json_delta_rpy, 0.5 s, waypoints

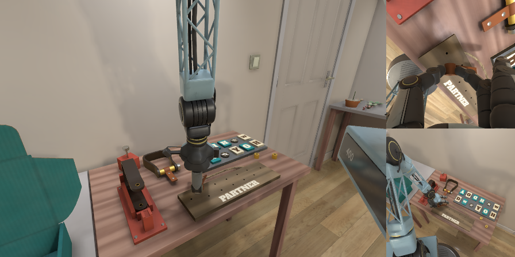R 523 -125 85, 6 -16 -99, 32 -93 17, 19, tips 0 -23 176, 30 103 173, 0 19 178, -30 94 176. Camera 335 353 497, 36 -85 -38, -92 -38 -2

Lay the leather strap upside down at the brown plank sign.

{"arm": {"position": {"x": -4.3, "y": -28.8, "z": 0.0}, "rotation": {"roll": -2.1, "pitch": 12.7, "yaw": -16.0}, "grip": 0.03, "thumb": {"thumb_x": 0.0, "thumb_y": 6.8, "thumb_z": -2.2}, "index": {"index_x": 0.0, "index_y": 5.4, "index_z": -3.1}, "middle": {"middle_x": 0.0, "middle_y": -10.7, "middle_z": -3.9}, "ring": {"ring_x": 0.0, "ring_y": 1.6, "ring_z": -0.3}}}
